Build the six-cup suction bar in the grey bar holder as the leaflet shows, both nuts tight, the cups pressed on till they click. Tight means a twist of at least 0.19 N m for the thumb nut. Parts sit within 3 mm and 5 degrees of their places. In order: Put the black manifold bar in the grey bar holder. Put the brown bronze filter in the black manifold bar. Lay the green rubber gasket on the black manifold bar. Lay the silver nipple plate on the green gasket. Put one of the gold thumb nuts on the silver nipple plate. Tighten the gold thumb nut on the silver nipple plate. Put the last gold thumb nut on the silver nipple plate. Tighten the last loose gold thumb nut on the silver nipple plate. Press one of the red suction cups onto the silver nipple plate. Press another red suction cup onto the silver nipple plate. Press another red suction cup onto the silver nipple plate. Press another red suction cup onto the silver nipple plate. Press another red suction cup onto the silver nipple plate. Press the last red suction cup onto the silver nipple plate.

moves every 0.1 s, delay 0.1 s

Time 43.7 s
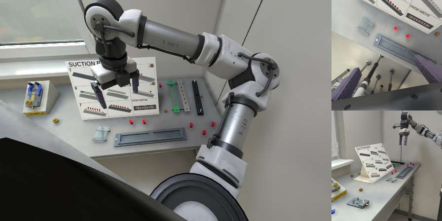C551 R461582328486599501569509572110e555552319 E528550

hold
E490499
E465496
E431491
E402487
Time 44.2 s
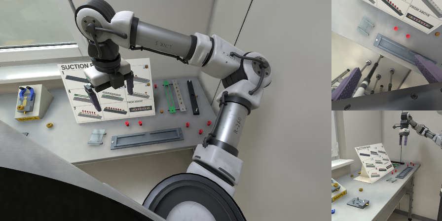C550 R450582322486599499561509579110e544552324 E521550

E387485
E392486
E417490
hold
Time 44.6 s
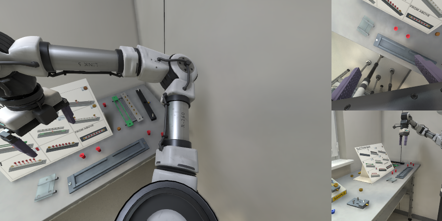C547 R414583290488599493520509598110e499554333 E495546

hold
hold
hold
hold
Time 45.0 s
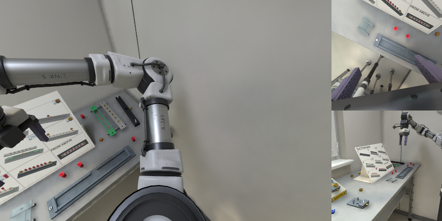C546 R410583283488599493513509599110e491554332 E491546

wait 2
B500501500
B501506500
B502513500
B504521500
B505527500
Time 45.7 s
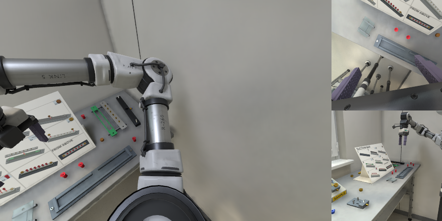C546 R410583283488599493513509599110e489554332 E491546

B506533500
B507537500
B507539500
B507540500
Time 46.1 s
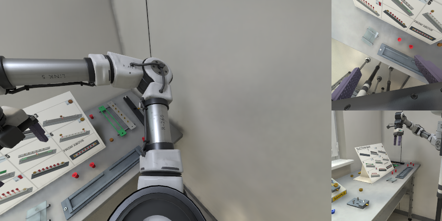C546 R410583283488599493513509599110e491554332 E491546

B507539500
B507537500
B506532500
B505527500
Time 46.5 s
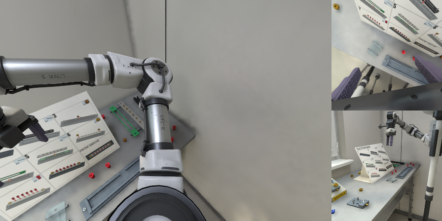C546 R410584283488599492513509599110e491554332 E491546

B504521500
B502514500
hold
hold
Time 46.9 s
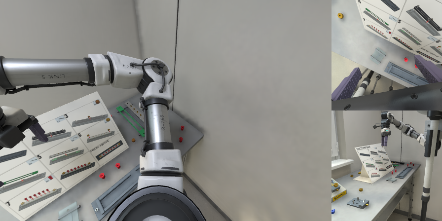C546 R410584283488599492513509599110e491554332 E491546

hold
hold
hold
hold
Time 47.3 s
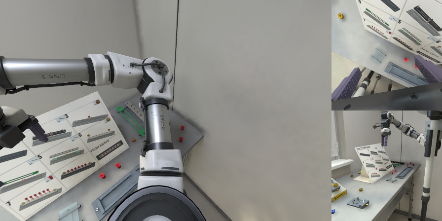C546 R410583283488599493513509599110e491554332 E491546

hold
R505498510501502502460
R510498521501505504460
R517502532502508506460
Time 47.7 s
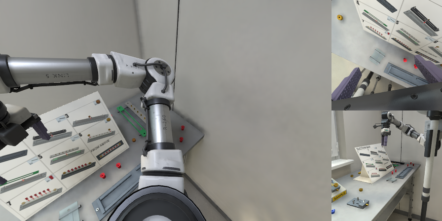C546 R412583287485599494516509598100e496555333 E491546

R521509539503510508460
R524515543504512509462
R525519543505513510500
R526522540506513511500e555533492
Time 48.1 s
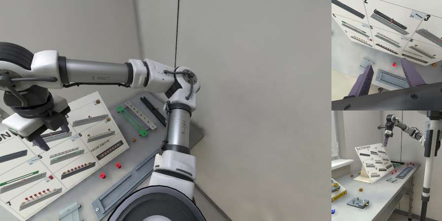C546 R421589305472596502531507595048e518564333 E491546

R526524537506513511500
R527526536507513511500
R528527535508513510500
R529527535508513510500
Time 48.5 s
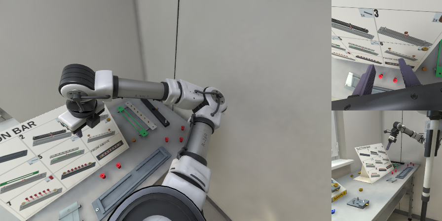C546 R432600321458589518548504588048e540579326 E491546

R530527536508513510500
R531525537508512509500
R531523537508511508500
R532521538508510508500
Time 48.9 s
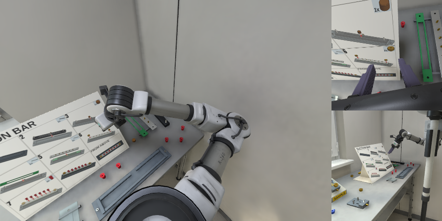C546 R445610337451580536562503578048e558596312 E491546

R533519539508509507500
R533517541507508506500
R533515541507508505500
R533514542506507504500
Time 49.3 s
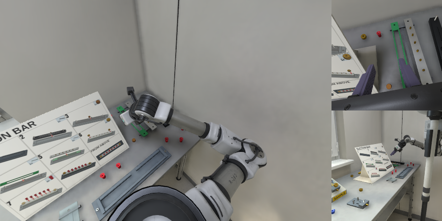C546 R459618354449571550571502570048e568609296 E491546

R533513542506506504500
R533513542505506504500
R532513541505506503500
R530512538505505503500
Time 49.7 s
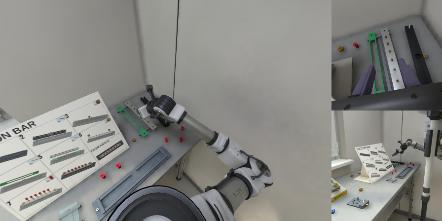C546 R472623372450564559577501564048e570616287 E491546

R527513534504504502500
R522514528503503502500
R516514522502502501500
R510514514
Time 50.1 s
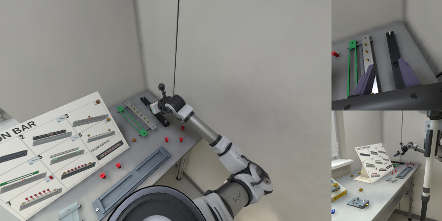C546 R482629385451560564579500561048e570619284 E491546

R506512507501501500500
R503508503
hold
R500500500
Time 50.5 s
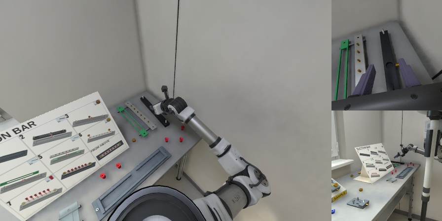C546 R483633387452559565580500560048e570621283 E491546

hold
hold
Re505492500
Re509482502
Re511477502
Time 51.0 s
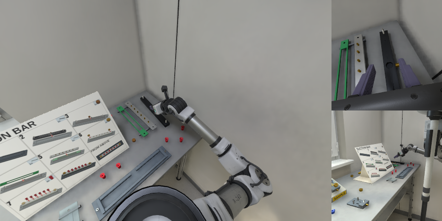C546 R483632387452559565580500560048e571618283 E491546

Re508483501
hold
hold
R495509509
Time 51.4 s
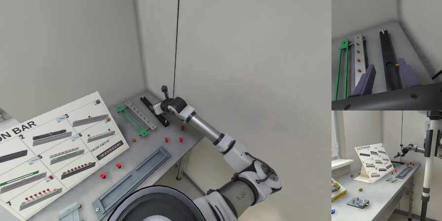C546 R483633387452559565580500560048e573613284 E491546

R489519517500500501500
R487524518
R490523515
R493520510
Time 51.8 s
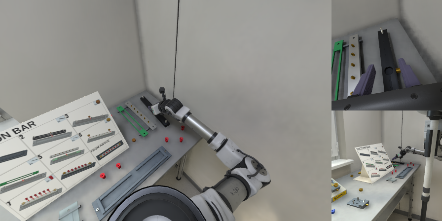C546 R478641394451559564580501560048e568618289 E491546

R496516506
R498509503
hold
R500501500
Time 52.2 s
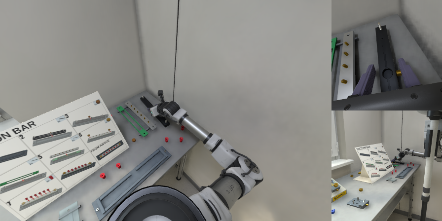C546 R477646395451559565580500560048e566620290 E491546

R500501500500500500460
R500500500500499500460
R500500500500500500460
R501500500500500500500
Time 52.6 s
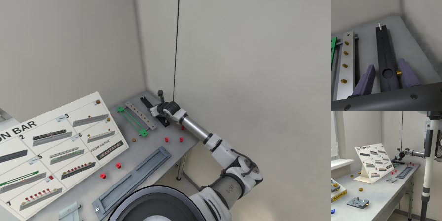C546 R477646395451559564580500560034e566620290 E491546

R500500500500500500466
hold
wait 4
R500490498
R501479495500499500500
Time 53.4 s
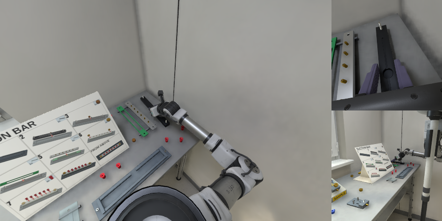C546 R477645395451559564580500560032e567619290 E491546

R504468485500496500500
R507464473501493500500e520477485
R510470460501490500500e524479473
R511479451500488501500e524484463
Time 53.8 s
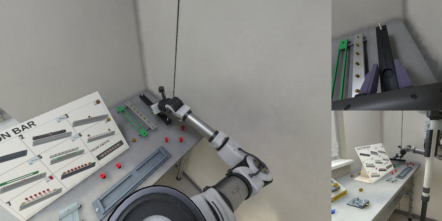C546 R479633387447559561575500566032e574611284 E491546

R512488445500486501500
R512494443500485500500
R513499443500485500500
R512502443500484501500
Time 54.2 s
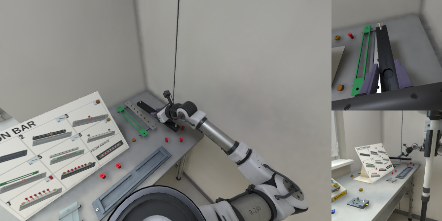C546 R485629364436559549560500580032e582608264 E491546

R511505442500483501500
R510506443500483500500
R508507445500482500500e496512458
R505507449500480501500
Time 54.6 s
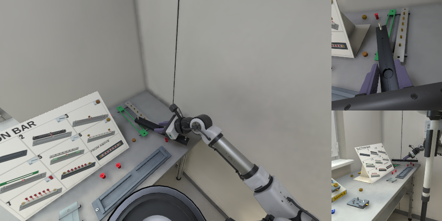C546 R490632340426559532539500592032e583612244 E491546

R501506455500480501500
R498503461500480500500
R494499466500480500500
R491496469500481500500
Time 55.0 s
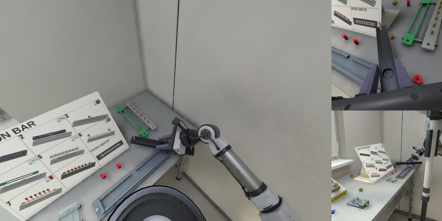C546 R491634322420559509511500599032e582614238 E491546

R488493472500481500500
R487490474500480501500
R486488475500480501500
R486487475500481500500
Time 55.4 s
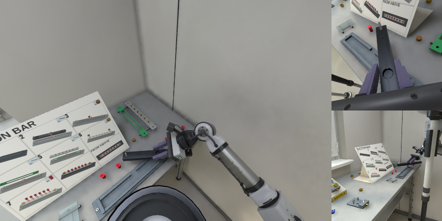C546 R486631310420559486483500599032e583612245 E491546

R485487475500481500500
R485488476500481501500
R485491477500481501500
R485495478500481500500
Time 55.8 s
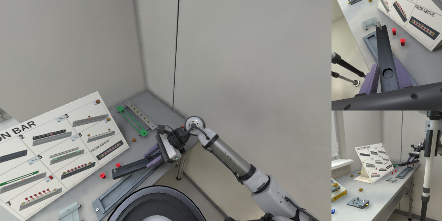C546 R480627300427559464456500590032e583610257 E491546

R486502479500482500500
R487510481500484501500
R490519486500488501500
R494524491500492500500
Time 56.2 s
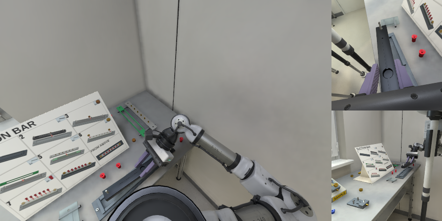C546 R474629291438558447435500576032e580613267 E491546

R498522495
R499517498500499500500
R500509500
hold
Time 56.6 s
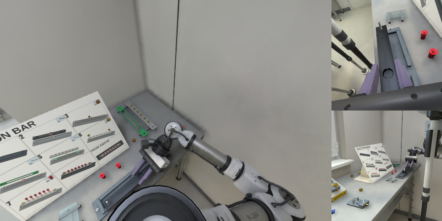C546 R473638289441558444431500572032e579616267 E491546

hold
hold
R494500503
R488501507
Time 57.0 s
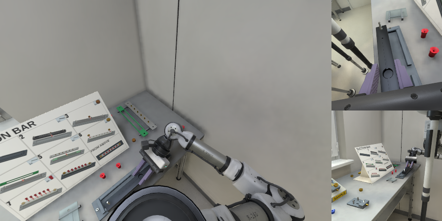C546 R472639290441559444431500573032e578616268 E491546

R486502508500499500500
R488502506
R491503504
R495503503
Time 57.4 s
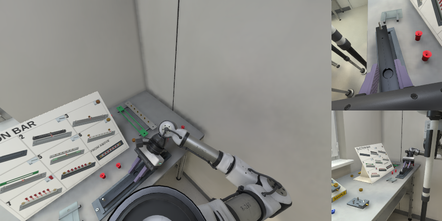C546 R467640292442559444430500572032e576617274 E491546

R498502502
hold
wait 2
R500500500
R500502500
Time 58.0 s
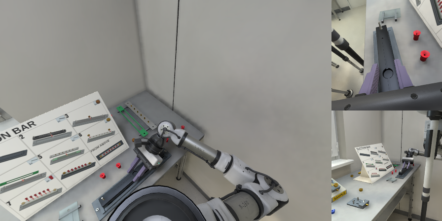C546 R466641293442559444431500572032e575617275 E491546

R500504500
R500505500
R500505500
R501505500
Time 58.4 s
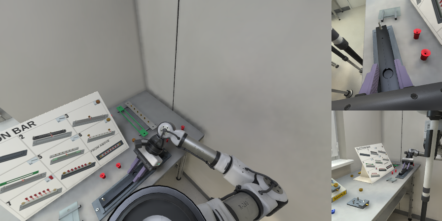C546 R466643293442559444430500572032e575618274 E491546

R501505500
hold
hold
R500499500
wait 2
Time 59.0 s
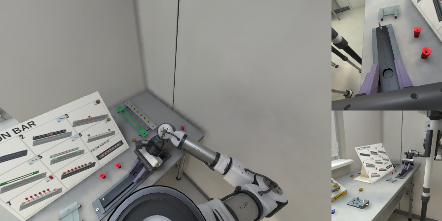C546 R466644293442558444431500572032e575619274 E491546

hold
R500500500500500500514
R500500500500500500512
hold
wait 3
